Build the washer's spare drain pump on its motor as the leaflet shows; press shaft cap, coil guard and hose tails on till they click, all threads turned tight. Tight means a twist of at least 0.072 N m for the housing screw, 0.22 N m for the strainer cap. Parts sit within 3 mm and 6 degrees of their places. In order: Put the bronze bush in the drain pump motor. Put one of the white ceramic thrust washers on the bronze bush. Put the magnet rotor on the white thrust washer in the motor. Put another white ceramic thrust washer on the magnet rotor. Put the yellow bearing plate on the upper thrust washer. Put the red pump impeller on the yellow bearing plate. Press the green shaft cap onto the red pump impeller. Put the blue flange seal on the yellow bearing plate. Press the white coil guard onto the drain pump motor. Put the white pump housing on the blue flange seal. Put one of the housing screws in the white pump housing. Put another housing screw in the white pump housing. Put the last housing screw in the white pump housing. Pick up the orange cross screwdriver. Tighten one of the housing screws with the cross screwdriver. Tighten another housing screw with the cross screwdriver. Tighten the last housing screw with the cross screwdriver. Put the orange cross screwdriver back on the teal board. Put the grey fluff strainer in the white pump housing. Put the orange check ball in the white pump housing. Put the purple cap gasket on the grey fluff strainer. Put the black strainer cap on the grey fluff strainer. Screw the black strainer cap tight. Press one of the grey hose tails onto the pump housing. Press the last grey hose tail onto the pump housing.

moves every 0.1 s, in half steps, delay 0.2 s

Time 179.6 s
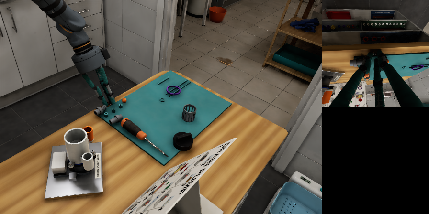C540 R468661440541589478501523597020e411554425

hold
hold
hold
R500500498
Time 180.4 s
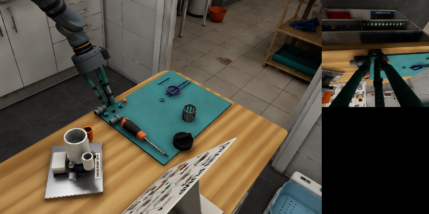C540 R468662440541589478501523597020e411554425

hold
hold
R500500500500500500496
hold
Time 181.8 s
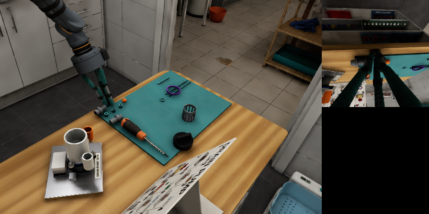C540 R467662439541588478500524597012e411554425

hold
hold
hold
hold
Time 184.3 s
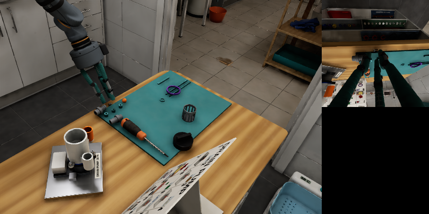C540 R466656440541588478500524597027e410549424

R502494504498454536500
R506492504500446540500
R506494504504442540500
R506498504508444536500
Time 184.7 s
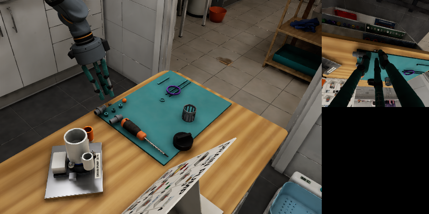C540 R465654441530594485474523594027e413546420

R506502504510448530500
R502506504510460524500
R500512502506474516500
R500518500504486508500
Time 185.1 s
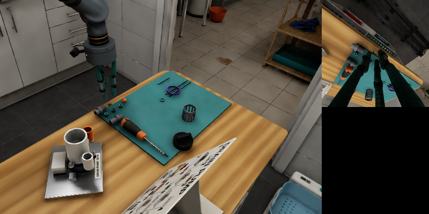C540 R466653441507600496434508575027e421549414

R500522500
R502518498
R500510500
hold
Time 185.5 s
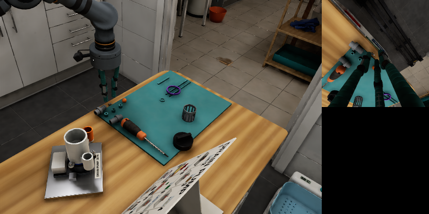C540 R466656442499600500425500566027e424554413

R500500500
hold
hold
hold
hold
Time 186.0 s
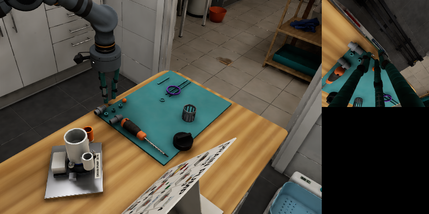C540 R466658442500600500425500566027e424555413

R500504500500498500500
R498508500500494500500
R498510498500492500500
R500510498500494500500
R500510500
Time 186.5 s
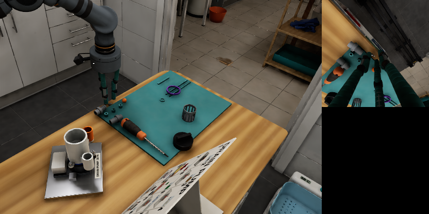C540 R466659442500600500423500564027e425556413

R500510500
R500510500
R500510500
R500508500
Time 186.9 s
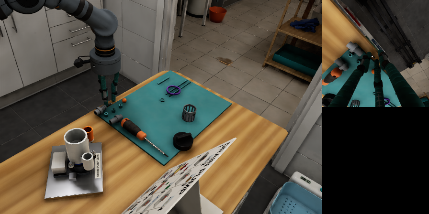C540 R466661441500600500422500562027e425557413

R500506500
R500504500
R500504500
R500506500
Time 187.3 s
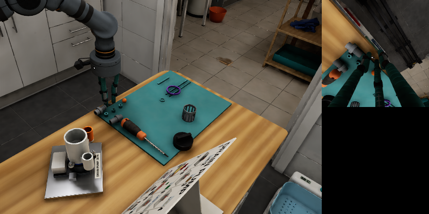C540 R466663441500600500422500562027e425558413

R500506500
R500500500
hold
hold
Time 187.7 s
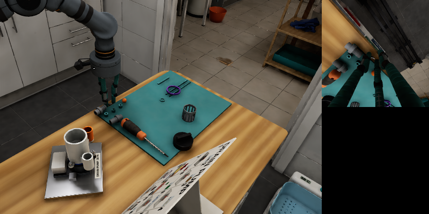C540 R466663441500600500422500562027e425559413

hold
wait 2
R500500500500500500496
hold
hold
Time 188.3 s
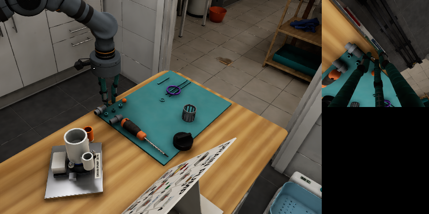C540 R466663441500600500422500562027e425558413

hold
R502500498500498500500
hold
R502500498500498500492
